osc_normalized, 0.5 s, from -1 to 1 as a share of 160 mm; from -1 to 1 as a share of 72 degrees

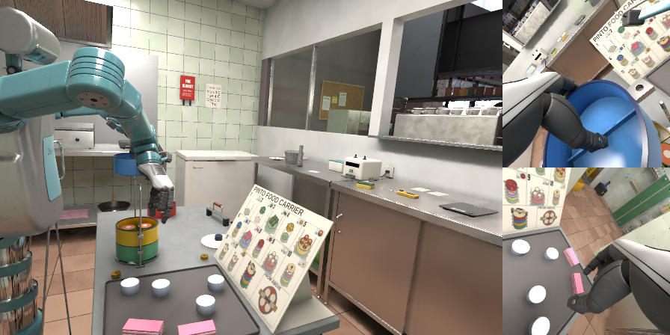R 404 -321 1011, -10 -3 -99, 31 -95 -1, 30, tips 15 15 125, 15 77 125, 7 44 74. L 409 -51 1100, 5 1 -100, -100 -1 -5, 65, tips 15 -6 124, 22 -85 125, 4 -85 125. Base. Camera 273 -1104 1279, 45 88 -16, 89 -45 6

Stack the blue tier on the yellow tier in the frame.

[0.145, -0.625, -0.358, 0.005, -0.035, -0.158, 0.38, 0.000, 0.000, 0.000, -0.005, -0.006, 0.000, 0.000, 0.000, 0.000, 0.010, -0.071, -0.031, -0.004, 0.001, -0.005, -0.04, 0.000, 0.000, 0.000, 0.000, 0.000, 0.000, 0.000, 0.000, 0.000, 0.000, 0.000, 0.000]
